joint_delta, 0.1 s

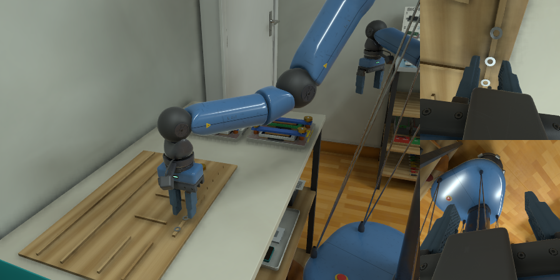R joints 16 -29 137 0 -108 -1, 243 -262 81, 0 0 -100, -26 -97 0, 94. L joints 72 30 64 0 -94 -140, 245 721 42, 0 0 -100, -93 -37 0, 29. Torso joints 713. Base. Camera -324 1152 567, 66 -61 -44, -70 -71 -6

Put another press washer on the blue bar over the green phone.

L501500477500524499500 B500500500
